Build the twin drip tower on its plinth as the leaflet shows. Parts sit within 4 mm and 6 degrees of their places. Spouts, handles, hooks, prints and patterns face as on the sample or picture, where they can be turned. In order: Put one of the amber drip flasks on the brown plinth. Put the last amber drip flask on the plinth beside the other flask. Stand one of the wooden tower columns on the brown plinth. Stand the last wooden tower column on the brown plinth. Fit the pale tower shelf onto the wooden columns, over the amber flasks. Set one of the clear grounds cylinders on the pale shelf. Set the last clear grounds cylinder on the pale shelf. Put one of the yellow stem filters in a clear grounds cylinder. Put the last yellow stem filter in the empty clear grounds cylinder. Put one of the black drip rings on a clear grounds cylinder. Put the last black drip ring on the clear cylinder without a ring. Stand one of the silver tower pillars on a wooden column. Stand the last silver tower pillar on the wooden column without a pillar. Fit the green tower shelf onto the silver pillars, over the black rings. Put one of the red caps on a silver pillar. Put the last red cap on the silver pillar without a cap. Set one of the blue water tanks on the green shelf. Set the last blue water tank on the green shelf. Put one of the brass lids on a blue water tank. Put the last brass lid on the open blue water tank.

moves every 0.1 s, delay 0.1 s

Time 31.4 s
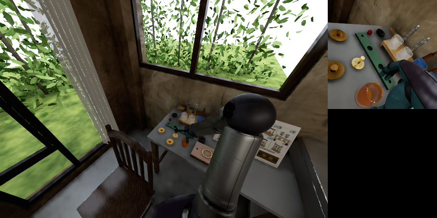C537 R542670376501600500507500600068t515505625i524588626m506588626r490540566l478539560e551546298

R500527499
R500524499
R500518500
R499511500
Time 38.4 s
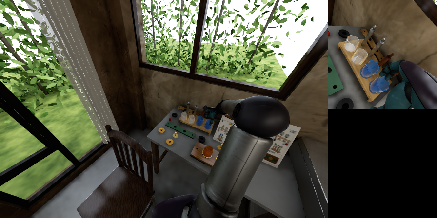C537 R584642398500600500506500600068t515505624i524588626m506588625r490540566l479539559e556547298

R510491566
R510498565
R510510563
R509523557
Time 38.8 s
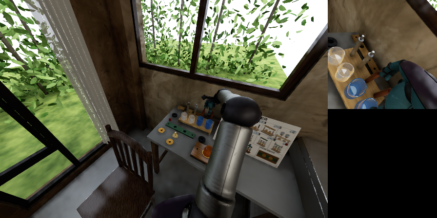C537 R588639423500600499506501600068t515505624i524588626m506588625r490540566l479539559e559562319

R507537546
R505545532
R503543518
R501534508
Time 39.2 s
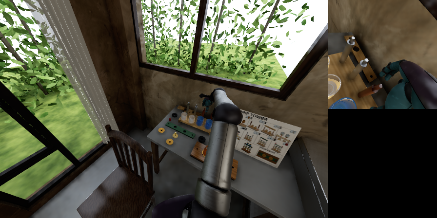C537 R591651437500600499506501600068t515505624i524588626m506588625r490540566l479539559e562578330

R500520503
R500509500
hold
hold
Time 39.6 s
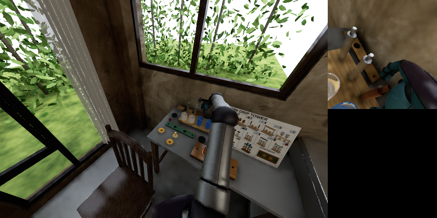C537 R591658439500600500507500600068t515505624i524588626m506588625r490540566l479539559e563580332

hold
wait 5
R500507499t500512500i500490499m500488500
R500515499
R500524499t500511500i500489500m500488500
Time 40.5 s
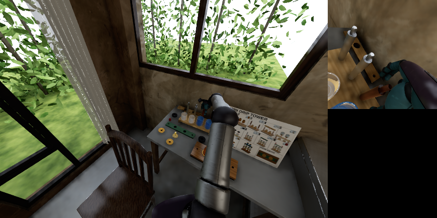C537 R591659439500600500507500600058t515510625i524583625m506583625r490540566l479539559e563581332

R499527499t500510500i500490500m500495500
R499525499t500504500i500495500m500495500
R499519498i499495500m500496500
R500510499500500500500i499500500m501500500
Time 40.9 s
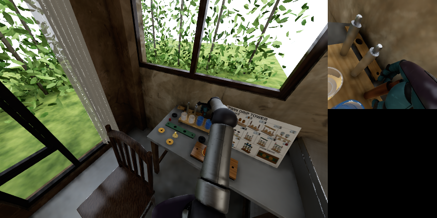C537 R591668439500600500507500600038t515520625i524573625m506573625r490540566l479539559e564585334

Rt500505499i499497500m500499500
R500501499t500503500i500498500m500499500
Rt500506499i500497499m500496499
Rt500499500i501500500m501500500
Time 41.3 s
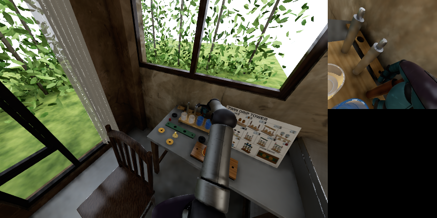C537 R591670439500600500507500600033t515523624i523570625m506572625r490540566l479539559e564585334

Rt500499500m500499500
Rt500503501i500497501m500496501
Rt500503500
Rt500505500i500495500m500495500
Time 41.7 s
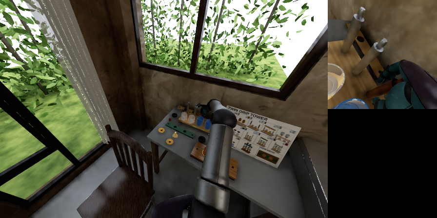C537 R591670439500600500507500600027t515526625i524568626m506568626r490540566l479539559e564585334

Rt500505500i500494500m500494500
Ri500494500m500494500
Rt500504500i500494500m500495500
Rt500502500i500494500m500499500
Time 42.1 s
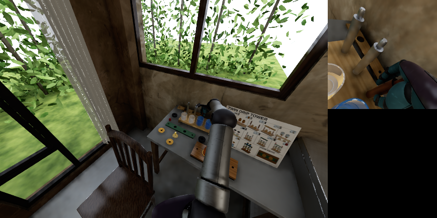C537 R591670439500600500507500600018t515529625i524562626m506562626r490540566l479539559e564585334

Rt500501499i500497499m500499499
Rt500510497i499495498m500495498r500500499l500500499
Rt501518494i498493497m499491496r500500497l500500497
hold
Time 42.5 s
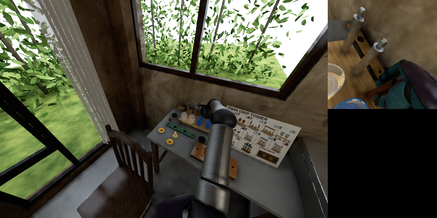C537 R591670439500600500507500600015t515530624i524560625m506561625r490540565l479539558e564585334

Rt502517495r500500497
R500493499i499492497r500500497l501501498
R500482499l501501498
R500465499t502517495i499491497r500500497l501501498
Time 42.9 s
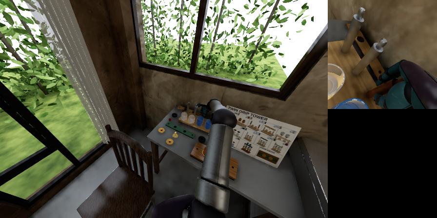C537 R591668439500600500507500600014t515531624i524560625m506560625r490540561l479540555e564585333

R500449498r500500497l500500498
R501439491t502518494m500492497l500500498
R503438479r500501497l500500498
R507445463t502518494i498490497l500501498
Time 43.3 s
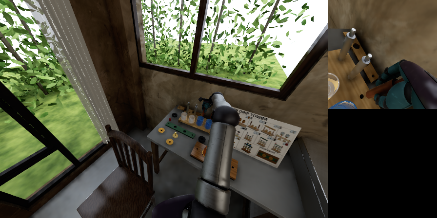C537 R592651436500600500507500600014t515531624i524560625m506560625r490540558l479540553e562576329

R510458448t502519494m500491496
R512472437r499501499
R513484431i498489496l500501499
R513493428t503522492i497488495m500490495r499501499
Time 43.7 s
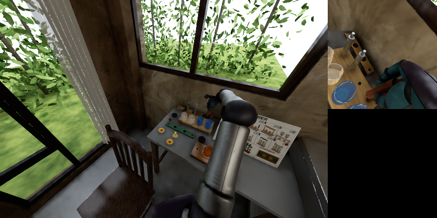C537 R595640418500600500507500600014t515532624i524560626m506560625r490541557l478542551e563559313

R514499428r500502499
R514502427
R514504428
R514505427
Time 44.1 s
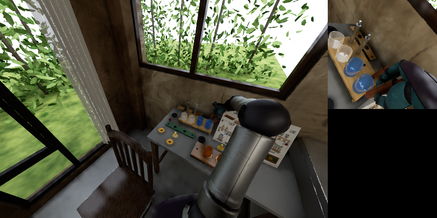C537 R600640394500600500507500600014t515532624i523560625m506560625r490543556l478542551e564549297

R514506428
R514506428
R513506428
R513506427
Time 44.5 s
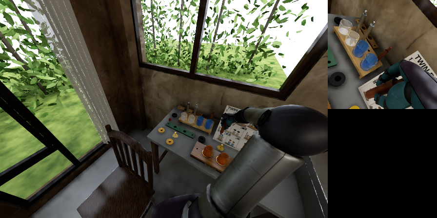C537 R604642374500600500507500600014t515532624i523560625m506560625r490543556l478542551e564545285

R513508428
R514512429
R514518430
R512526435
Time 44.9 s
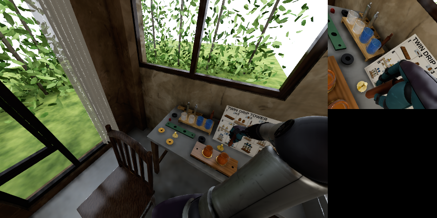C537 R609646347500600500507500600014t515532624i523560625m506560625r490543556l478542551e561541271

R511534443
R508538456
R505536472
R502527485
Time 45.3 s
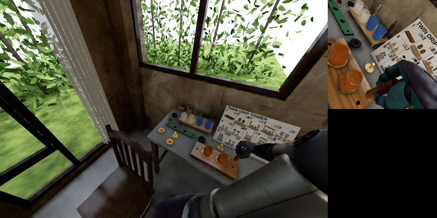C537 R612656332500600500507500600014t515532624i523560625m506560625r490543556l478542551e564542267

R500516494
hold
hold
hold
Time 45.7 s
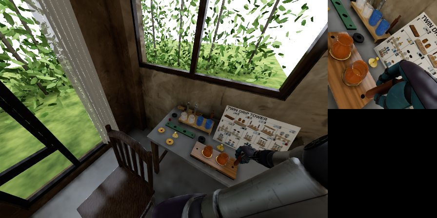C537 R612662330500600500506500600014t515532624i523560625m506560625r490543556l478542551e569544266

hold
hold
hold
R500500501
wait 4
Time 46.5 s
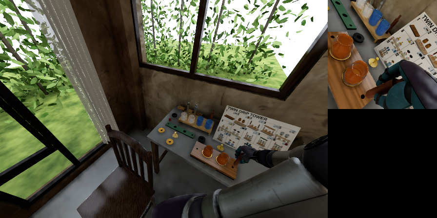C537 R613662330500600500506500600014t515532624i523560625m506560625r490543556l478542551e569544266

R499506499
R498513499500500499500
R498518499
R499518500e515508501
R500515500e513507501
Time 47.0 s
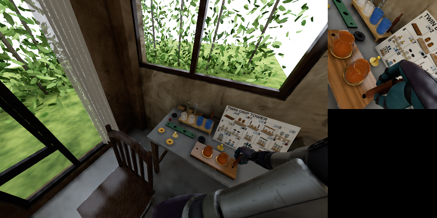C537 R612666330501600500506500600014t515532624i523560625m506560625r490543556l478542551e573546266

R500512499e511506500
R499511499t502522492m500491496e511506499
R499512499e512507498
R499515499e514509498
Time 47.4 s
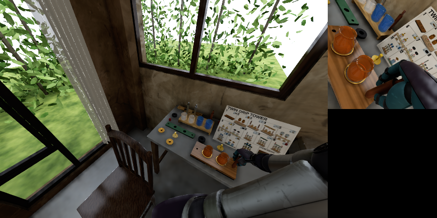C537 R612670330501600500506500600014t515532624i523560625m506560625r490543556l478542551e577548266

R499517500e516510497
R499519500500500500500e518511497
R499519500
R499516499
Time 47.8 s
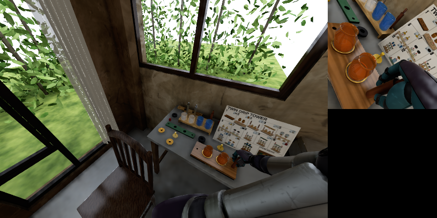C537 R612674330501600500506500600014t515531624i523559625m507560624r490543556l478542551e581550265

R499512499
R500508499
R500504499
R500501499
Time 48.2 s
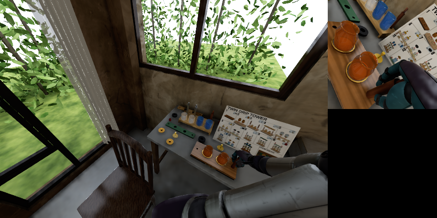C537 R613674331502600500506500600014t514531624i523559625m507560624r490543556l478542551e581550265

R500500499
Ri499490497m499490496
hold
hold
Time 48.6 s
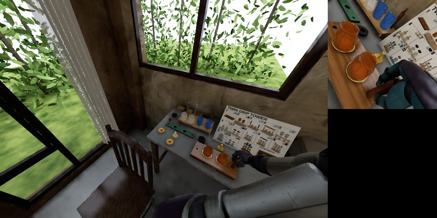C537 R612673330501600500506500600014t515531624i524559625m506560624r490543556l478542551e580549265

Rt502517495i498492497m500493497
R499500500t501506499i499497499m500498499
R499499500t500499500i500501500m500501500
R499498499t500497500i500503500m500503500
R500493499t500495500i500505500m500505500
R500485499t500492500i500511500m500510500r500498504l500498503
R500471500t501495500i500509500l500499503
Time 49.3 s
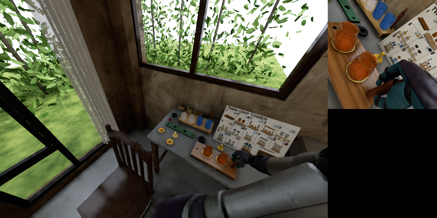C537 R612672330501600500507500600022t514527624i524563625m506564625r490543556l478542551e578548265

R499458500i500505500r500498507l501498506
R499445500m500501501r500500504l500499503
R499437502r500500503
R499439510500503500500r500500502l500500502
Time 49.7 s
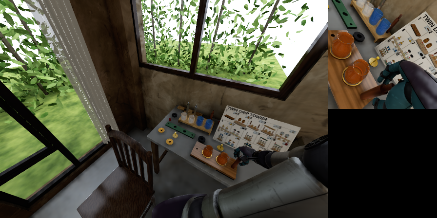C537 R612658330501600500506500600033t515523624i524570625m506571625r490541562l478540556e563541266

R498445522500506500500r500500502
R497454538500510500500t500501500r500500502
R497462551500513501500r500500502l500500502
R496469561500515501500
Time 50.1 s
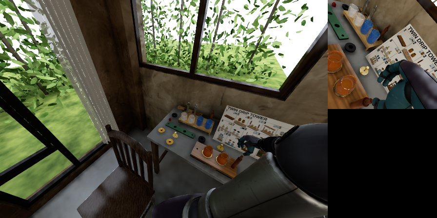C537 R612640338501600500514500599032t515523624i524570625m506570626r490541564l478540558e553538268

R496474566501516501500r500499501
R495478568501517500500l501499501
R495480569501518500500
R495482570501518500500
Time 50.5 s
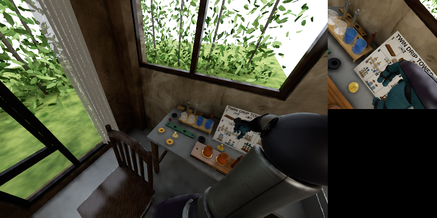C537 R611632360500600499531501595032t515523624i524570625m506570626r490540566l478539560e553539276

R495484570501518500500
R494486570501518500500
R494486569500518500500
R494486569500518500500
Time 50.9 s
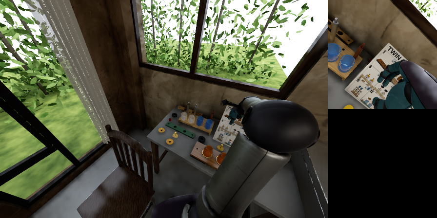C537 R610627383500600499550501587032t515523624i524570625m506570626r490540566l479539560e553543292

R495486569501518500500
R495486569501518500500
R495487568501518500500
R495491562501516499500
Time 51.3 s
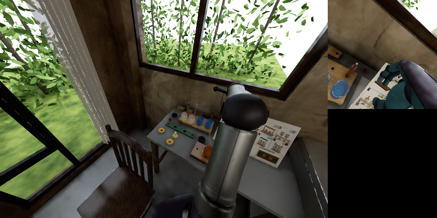C537 R608622406499600499567501574032t515523624i524570625m506570626r490540566l479539560e550553311

R495499554501514499500
R496517542501511499500
R497537531500509500500
R498554521500506500500
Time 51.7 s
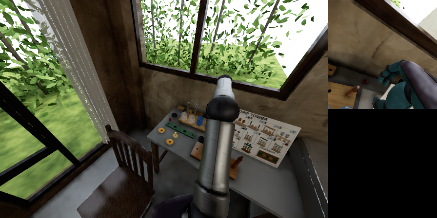C537 R607624424500600500578500563032t515523624i524570625m506570626r490540566l479539560e550566325

R498563514
R499565508501502500500
R500563504
R500553501
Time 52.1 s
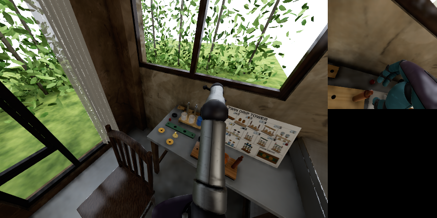C537 R607645429499600500580501559032t515523624i524570625m506570626r490540566l479539560e549575332

R499540500
R499523499
hold
hold
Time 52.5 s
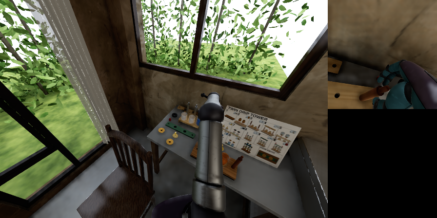C537 R607657429499600500581501559032t515523624i524570625m506570626r490540566l479539560e549578335

hold
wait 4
R500498498
hold
hold
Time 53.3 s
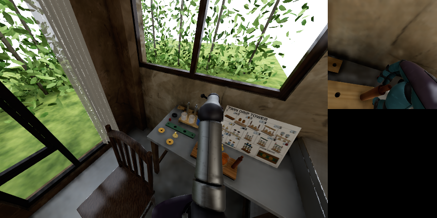C537 R607658429499600500581500559032t515523624i524570625m506570626r490540566l479539560e549578335

R500499499
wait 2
R500508499
R501517499
R501526499
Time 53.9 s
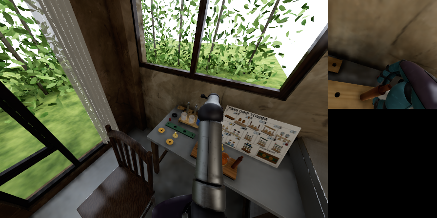C537 R607660429499600500581500559032t515523624i524570625m506570626r490540566l479539560e549579335

R501529499
R500526499
R500520499
R499511499
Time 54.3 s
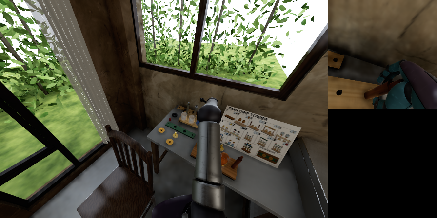C537 R607669429499600500581500559032t515523624i524570625m506570626r490540566l479539560e549583337

hold
hold
R500500499
hold
hold
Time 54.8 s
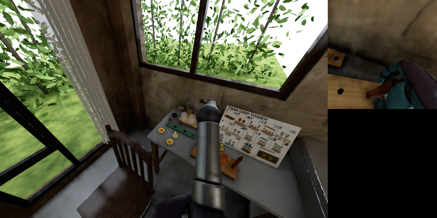C537 R607670429499600500581500559032t515523624i524570625m506570626r490540566l479539560e549584338

hold
hold
Rt500505500i500496500m500494500
hold
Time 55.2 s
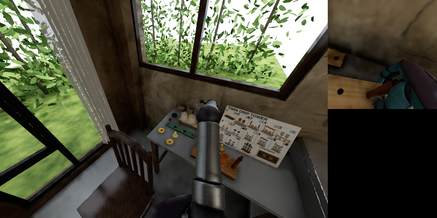C537 R607670429499600500581500559030t515524624i524570625m506569626r490540566l479539560e549584338

Ri500496500
Rt500504500i500496500m500494499
Rt500504500i500496500m500494500
Rt500504500i500496500
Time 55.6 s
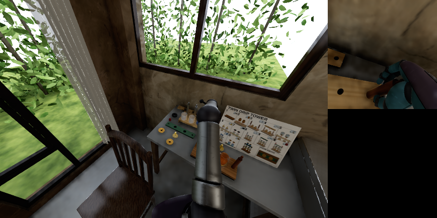C537 R607670429499600500581500559019t515529625i524564625m506562625r490540566l479539560e549584338

Rt500499500i500495500m500501500
Ri500496500m500501499
Ri500495500
hold
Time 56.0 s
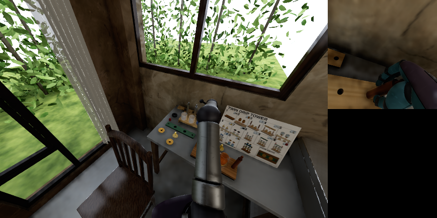C537 R607670429499600500581500559018t515528625i524560625m506562625r490540566l479539560e549584338

Rt500508498i499498499m500496499l500500499
Rt501513497i498497498m500494498r500500497l500500497
R500493499l501500497
R500482499t501513497i499495498m500494498r500500497
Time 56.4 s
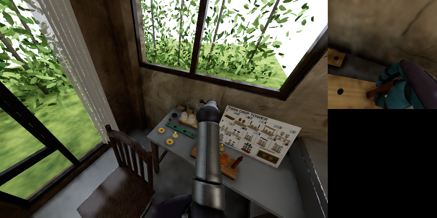C537 R607670429499600500581500559015t515530624i524559625m506561625r490540564l479539558e549584338

R500466499t501514496i499493498m499493497r500500497l501501497
R499450499t501515496i499492498r500500497
R493440497m499492497
R483437493r500500497l500500498e491469481
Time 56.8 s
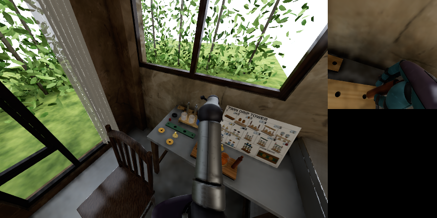C537 R607657429500600500581500559014t515531624i524559625m506561625r490540561l479540555e549577334

R469444486l500500498e481464477
R456456478e471461473
R446471471r500501498l500501498e464461470
R443484464e461463468
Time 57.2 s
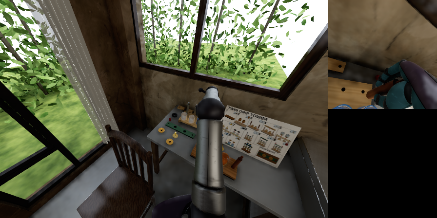C537 R596642425500600500581500559014t515531624i524559625m506561625r491540558l479540553e543568328

R444496458t501516495e462466466
R448505452t502518494i498492497m500491496r499501499l500501499e464470464
R452511448499500500500t501516495i499493497m500492497e468473463
R458515444r499501499e472476462
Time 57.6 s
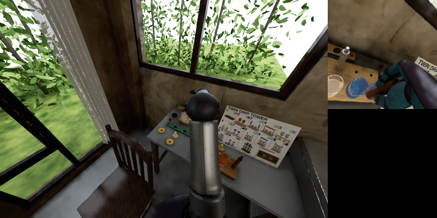C537 R576641409500600500581500559014t515531624i523559625m506561625r490541557l478541551e528553314

R465517440t501514496m500493497r500502499e477478462
R471520437e480480462
R478521435e484482462
R483523434e487485464
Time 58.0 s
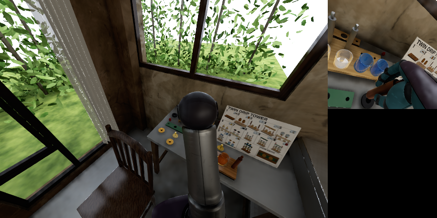C537 R566647389500600500581500559014t515531624i524558625m506561625r490543556l478542551e520546301

R489525435t501516495m500492496e488488468
R494528437t501515496i498494498e488492475
R498529447e487497486
R500527462e486502497
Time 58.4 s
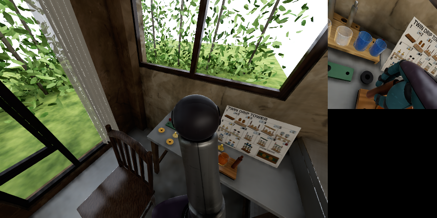C537 R563655371500600500581500559014t515531624i524558625m506561625r490543556l478542551e517543293

R500521477e488504504
Re493503504
hold
hold
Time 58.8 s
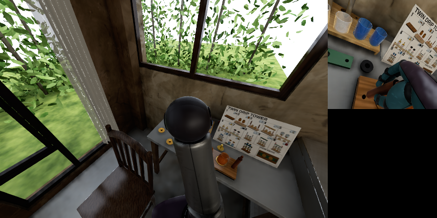C537 R562662363500600500581500559014t515531624i523559625m506561625r490543556l478542551e513544293

hold
hold
R501499499
R502500499
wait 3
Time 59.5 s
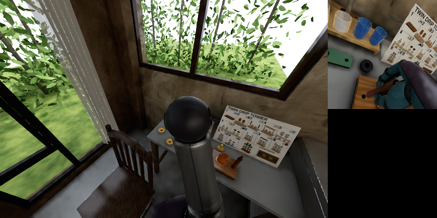C537 R563662363500600499581500559014t515531624i523559625m506561625r490543556l478542551e513544293

R502506500500500501500
R502513500
R502518500500500502500
R501518499
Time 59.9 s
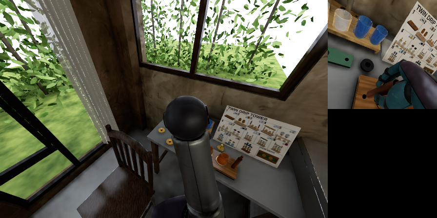C537 R563665363499600499581501559014t515531624i523559625m506561625r490543556l478542551e512546296

R501515499
R501512499
R501511499
R501512500
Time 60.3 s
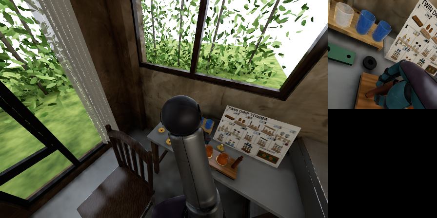C537 R563670363498600499581502559014t515531624i523559625m506561625r490543556l478542551e510549301

R500514499t501516495
R500516499t502519494i499493498m500491497
R500517499t502521492i499492497m500491496
R501518499t502522492m500490496
